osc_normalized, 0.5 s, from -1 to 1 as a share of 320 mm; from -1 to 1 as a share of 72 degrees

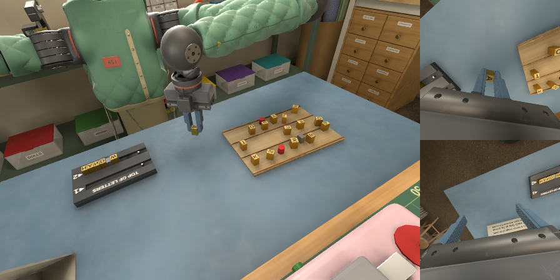R 633 -410 273, 0 0 -100, 0 100 0, 110. L 653 139 75, 0 0 -100, 58 81 0, 17. Camera 1119 37 442, -72 22 -66, 36 93 -8

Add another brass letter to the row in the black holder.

[-0.002, -0.003, 0.000, 0.000, 0.000, -0.001, -1.00, -0.051, -0.412, -0.005, 0.002, -0.002, -0.415, 0.81]
